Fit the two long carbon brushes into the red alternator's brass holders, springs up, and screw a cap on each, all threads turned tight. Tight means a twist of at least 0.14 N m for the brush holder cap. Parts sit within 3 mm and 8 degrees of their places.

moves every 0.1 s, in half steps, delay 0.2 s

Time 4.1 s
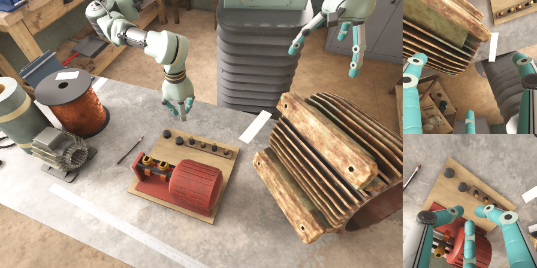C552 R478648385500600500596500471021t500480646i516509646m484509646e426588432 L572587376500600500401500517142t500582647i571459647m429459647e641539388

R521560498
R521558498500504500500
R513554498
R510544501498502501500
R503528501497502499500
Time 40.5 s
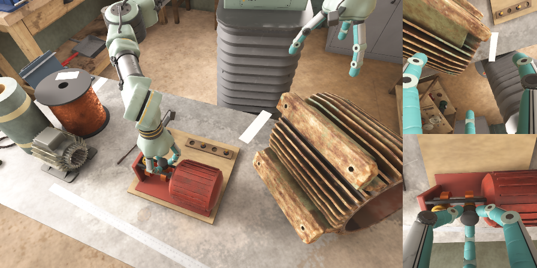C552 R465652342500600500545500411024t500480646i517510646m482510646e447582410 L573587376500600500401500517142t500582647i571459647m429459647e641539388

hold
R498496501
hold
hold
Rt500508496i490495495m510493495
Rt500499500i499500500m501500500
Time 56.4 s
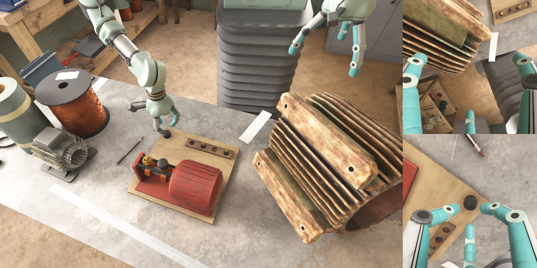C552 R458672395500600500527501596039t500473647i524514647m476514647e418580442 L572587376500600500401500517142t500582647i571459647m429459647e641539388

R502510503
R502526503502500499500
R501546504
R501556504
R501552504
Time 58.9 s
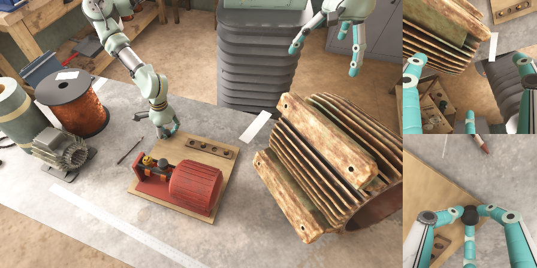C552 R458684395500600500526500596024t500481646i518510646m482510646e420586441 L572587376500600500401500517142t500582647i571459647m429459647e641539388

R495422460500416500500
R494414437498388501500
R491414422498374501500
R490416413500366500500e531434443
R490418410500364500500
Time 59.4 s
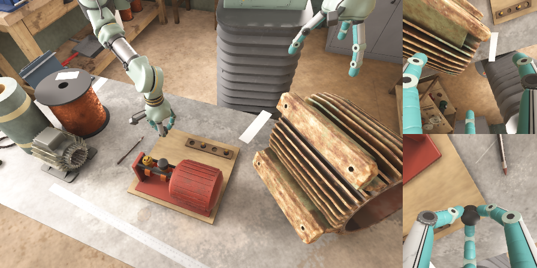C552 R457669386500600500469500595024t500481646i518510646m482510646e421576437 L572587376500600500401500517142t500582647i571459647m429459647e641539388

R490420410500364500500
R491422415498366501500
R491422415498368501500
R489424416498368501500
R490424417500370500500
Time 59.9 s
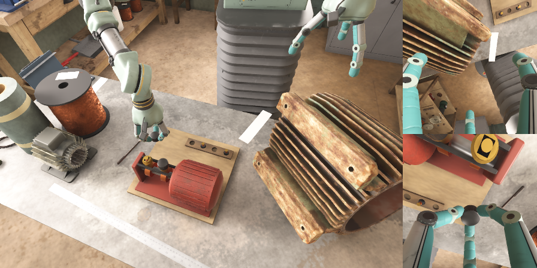C552 R455655369500600500408500539024t500481646i518510646m482510646e426566428 L572587376500600500401500517142t500582647i571459647m429459647e641539388

R490426417500372500500
R491444426498372501500
R493470435498370501500
R494500456498382501500
R498522475499404503500
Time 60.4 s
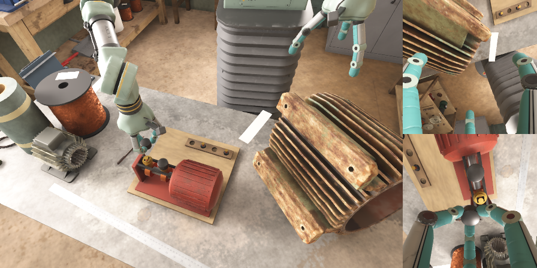C552 R453641351500600500418500443024t500481646i518510646m482510646e438559417 L573587376500600500401500517142t500582647i571459647m429459647e641539388

R499526491500438500500
R500518500498466501500
hold
Rm521490488
R502496503500500500500
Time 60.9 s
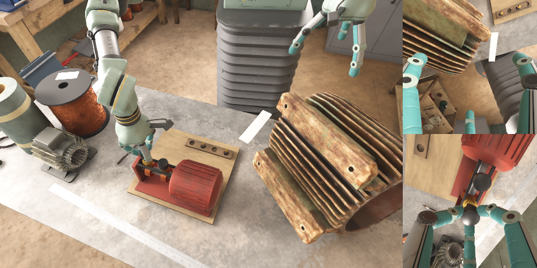C552 R452645347500600500452500413024t500481646i518510646m482510646e441562414 L572587376500600500401500517142t500582647i571459647m429459647e641539388

hold
hold
R501506502500492500500
R499516503500482500500
R499526503500478500500
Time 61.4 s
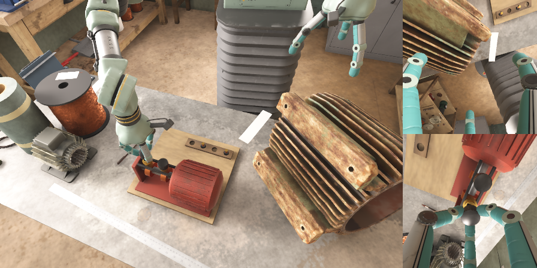C552 R452645347500600500452500412024t500481646i519510646m483510646e441562414 L573587376500600500401500517142t500582647i571459647m429459647e641539388

R501528504500482500500i480490489m520489489
R501524504500488500500
R499518503
R499510503
R502504503500502500500
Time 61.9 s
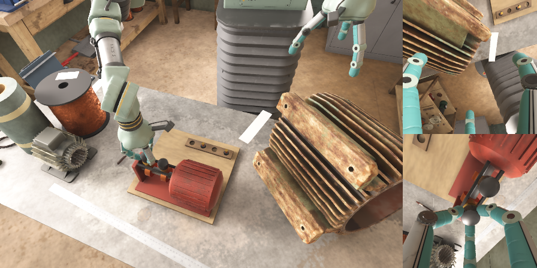C552 R452650347500600500463500407024t500481646i519510646m483510646e441565413 L572587376500600500401500517142t500582647i571459647m429459647e641539388

R502500503500516500500
R501500502500534500500
R501500502500562500500
R501500502500584500500
R501500502500612500500
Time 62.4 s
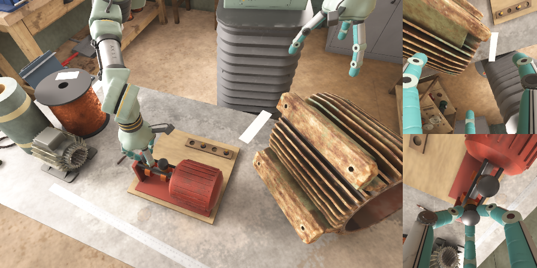C552 R452651348500600500450500414024t500481646i519510646m483510646e441566413 L573587376500600500401500517142t500582647i571459647m429459647e641539388

R501500502500630500500
R501500502500644500500
R501500502500648500500
R499500503500650500500
R499500503500650500500
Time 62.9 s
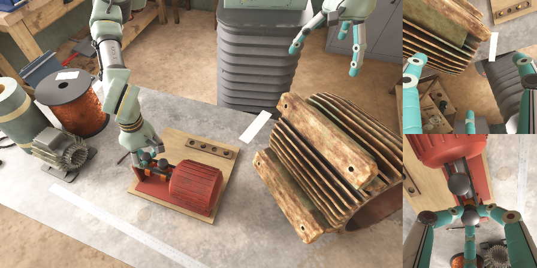C552 R452651347500600500403500474024t500481646i519510646m483510646e441567413 L573587376500600500401500517142t500582647i571459647m429459647e641539388

R499500503500650500500e507504496
R499500503500650500500
R499498503500650500500
R499498503500650500500i479491489m519488489
R499500503500650500500
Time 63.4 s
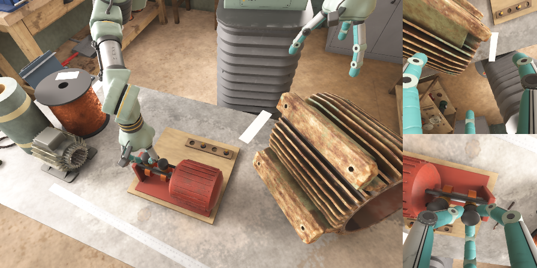C552 R452651347500600500430500571024t500481646i519510646m483510646e441567413 L573587376500600500401500517142t500582647i571459647m429459647e641539388

R499500503500650500500
R501500504500650500500
R501498504500650500500
R501500504500648500500
R501500504500648500500
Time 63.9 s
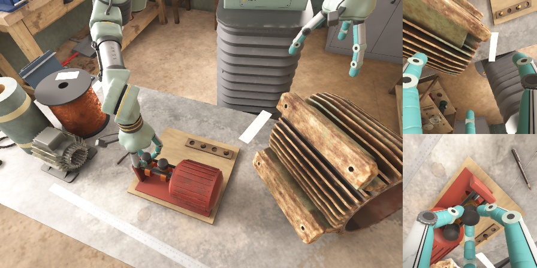C552 R452651347500600500539500592024t500481646i518511646m482510646e441568413 L573587376500600500401500517142t500582647i571459647m429459647e641539388

R502498503500648500500
R502498503500648500500
R502498503502648499500
R502498503500650500500
R502498503500650500500e507504493
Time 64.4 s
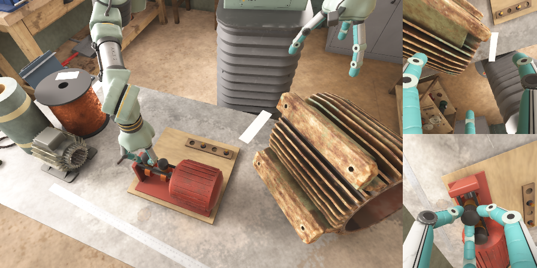C552 R452651347500600500599500512024t500481646i518511646m482509646e440569414 L572587376500600500401500517142t500582647i571459647m429459647e641539388

R504498502500650500500
R504498502500648500500
R503498501500644500500
R503498501500624500500i480490489m520490489
R503498501500598500500
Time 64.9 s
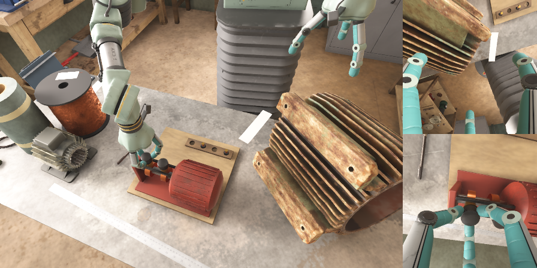C552 R452651347500600500567500426024t500481646i518511646m482509646e440570414 L572587376500600500401500517142t500582647i571459647m429459647e641539388

R503498501500560500500
hold
hold
hold
hold
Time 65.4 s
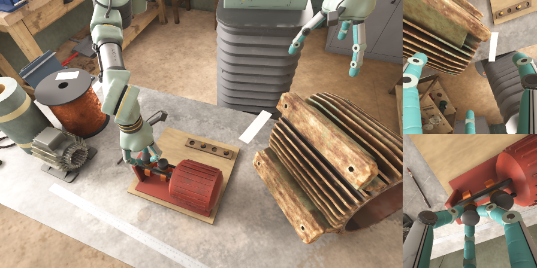C552 R452652347500600501518501402024t500481646i518510646m482510646e440571414 L572587376500600500401500517142t500582647i571459647m429459647e641539388

Rt500508496i490495495m511495495
Rt500499500i499500500m501500500
Rt500499500i501501500m499501500
Rt500498500i502501500m498501500
R501496502498484501500t500497500i503502500m497502500
R501492502498464501500t500495500i504503500m496503500
R501490502500424500500i502502500
R501490502500388500500i502501501
R502494503500362500500
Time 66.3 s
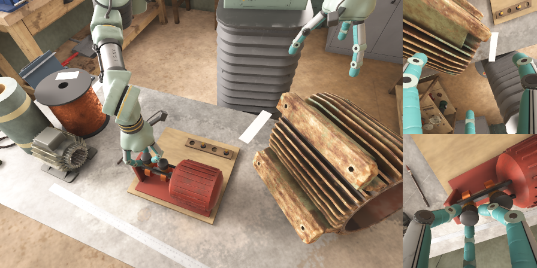C552 R452652347500600500525500403034t500475647i522512646m478512647e440571414 L572587376500600500401500517142t500582647i571459647m429459647e641539388

R501496504499350498500
R501496504500348500500
R499496503500348500500
R501494502500348500500
R501496502500348500500
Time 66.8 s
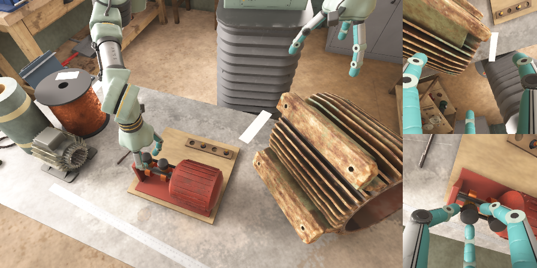C552 R452651347500600500592500460039t500473647i524514647m476513647e440569414 L573587376500600500401500517142t500582647i571459647m429459647e641539388

R501496502500348500500
R501498502500348500500
R502496503500348500500
R502496503500348500500
R501496504500348500500
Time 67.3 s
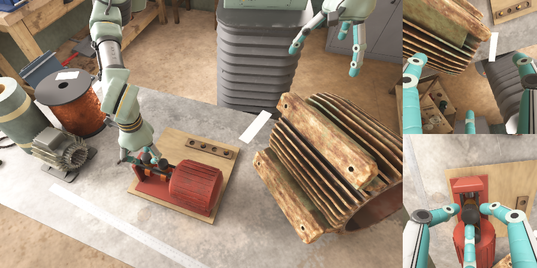C552 R452651347500600500578500562039t500473647i524514647m476513647e441568413 L572587376500600500401500517142t500582647i571459647m429459647e641539388

R501496504500348500500
R499496503500348500500
R501496502500348500500
R501496502499348498500
R502496503499348498500
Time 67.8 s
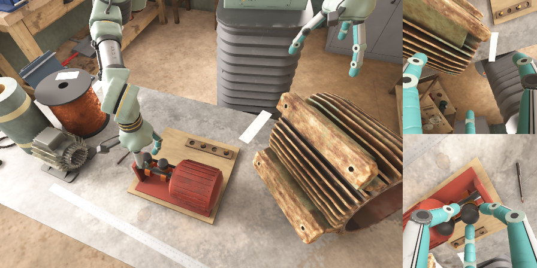C552 R452650347500600501481499598039t500473647i524514647m476513647e441567413 L572587376500600500401500517142t500582647i571459647m429459647e641539388

R502498503499348498500
R501498504500352500500t500501500i499499500
R499502503500374500500t500504499i494497498m505497499
R501502502500402500500t500504500i496498500m503499500
R501502502500440500500t500505500i496498500m504498500
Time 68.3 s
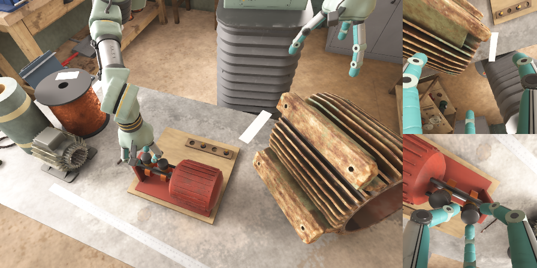C552 R452651347500600500402500520038t500473647i523513647m476513647e441567413 L572587376500600500401500517142t500582647i571459647m429459647e641539388

Rt500504500i497498500m504498500
R502498503498490501500t500505500i496498500
R501498504498502501500t500501499i499499499m501499499
R499498503500520500500t500507497i491495496m509495496
R499498503500544500500t500512494i484490491m517491491
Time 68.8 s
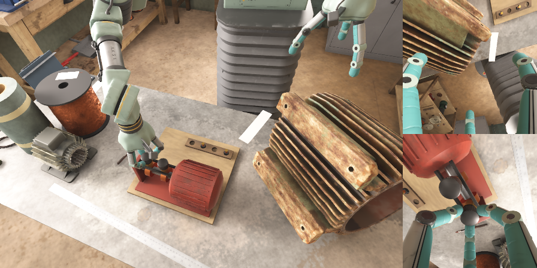C552 R452651347500600500401500485028t500479647i518511647m480511647e441567413 L573587376500600500401500517142t500582647i571459647m429459647e641539388

R501498502500580500500t500511495i485492492m514492493
R502496503500612500500i486493493
R502496503500636500500e508500494
R502496503500646500500
R502496503500648500500
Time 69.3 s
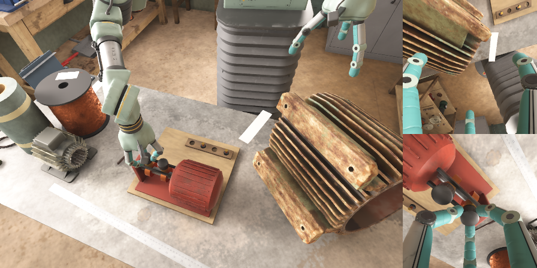C552 R452651347500600500405500531025t500480646i518510646m482511646e441568413 L572587376500600500401500517142t500582647i571459647m429459647e641539388

R502496503500648500500t500512495i484492492m515491492
R502496503500646500500t500513494i482491491m517490491
R502496503500648500500t500512495i484492492m515491492
R502496503500648500500t500513494i482491490m516489491
R502496503500648500500t500512495i484493492m514490492
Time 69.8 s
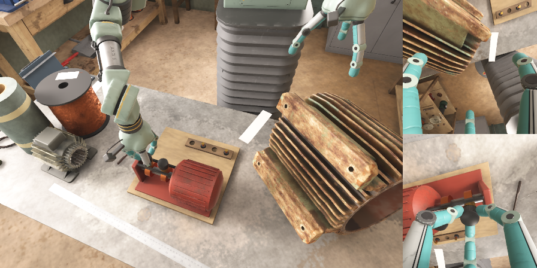C552 R452652347500600500479500598025t500480646i518510646m482511646e441568413 L572587376500600500401500517142t500582647i571459647m429459647e641539388

R504496502500648500500t500511495m513491493
R503496501501648502500t500510496i486494493m513492494
R503496501501648502500t500512495i484492492m515491492
R503496501500646500500t500513494i482491490m517490491
R503496501498646501500t500515493i480490489m518488490
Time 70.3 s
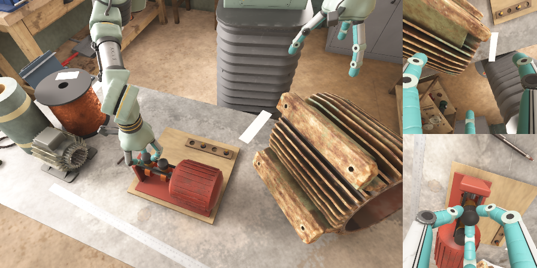C552 R452652347500600501575500566025t500480646i518510646m482511646e441569413 L572587376500600500401500517142t500582647i571459647m429459647e641539388

R501496502498648501500
R501496502500648500500i479491489
R501496502500648500500
R501496502500648500500
R501496502498644501500e506502494
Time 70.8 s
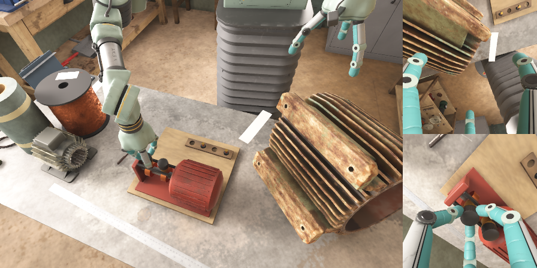C552 R452652347500600500598500478025t500480646i518510646m482510646e440570414 L572587376500600500401500517142t500582647i571459647m429459647e641539388

R501496502498624501500
R500496500500598500500
R500496500500560500500
hold
hold
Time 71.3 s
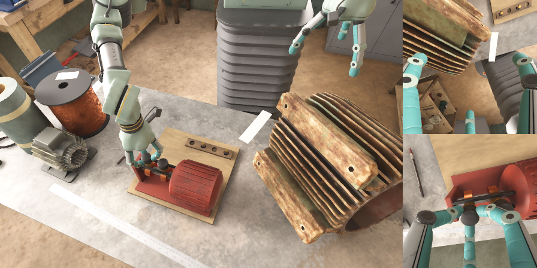C552 R452652347500600500540500408025t500480646i518510646m482510646e440570414 L573587376500600500401500517142t500582647i571459647m429459647e641539388

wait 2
Rt500508497i489495495m509494496
Rt500501500i499500500m501500500
Rt500499500i501501500m499501500
R501496502500496500500t500498500i502501500m498501500
R501494502500484500500t500497499i503502499m497502499
R501492502500464500500
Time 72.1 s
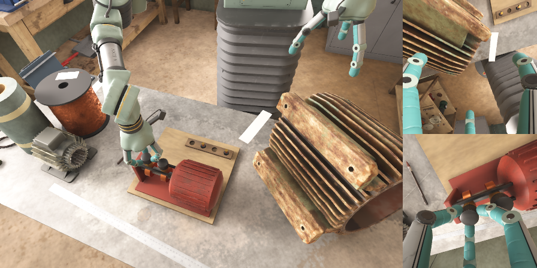C552 R452652347500600500527500404029t500477647i519511646m480511646e440570414 L573587376500600500401500517142t500582647i571459647m429459647e641539388

R501492504500426500500
R501492504500390500500i501501500m499500500
R501494504500364500500t500499501i501501501m499500501
R502496503500354500500i501501501m499501501
R502496503500352500500t500499501
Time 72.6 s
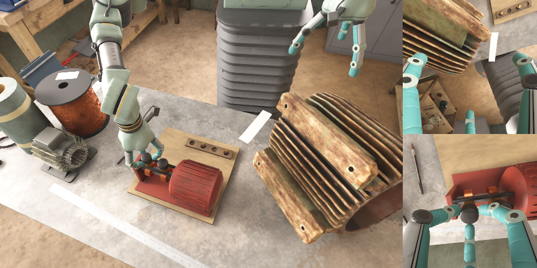C552 R452651347500600500558500418034t500475646i522512646m478512645e440570414 L572587376500600500401500517142t500582647i571459647m429459647e641539388

R502496503500352500500t500499500
R501496502500352500500
R501498502500350500500
R501498502500350500500
R502496503499350498500
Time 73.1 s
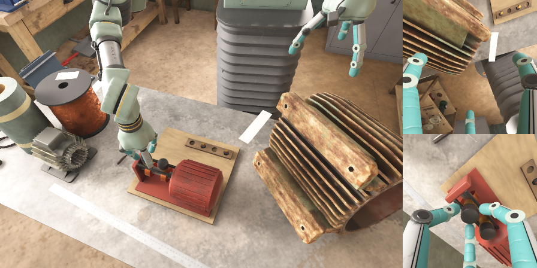C552 R452651347500600501598500520037t500473647i523513646m477513646e441568413 L572587376500600500401500517142t500582647i571459647m429459647e641539388

R502496503499352498500
R501496504500352500500
R499498503500352500500
R499498503500352500500
R501498502500352500500
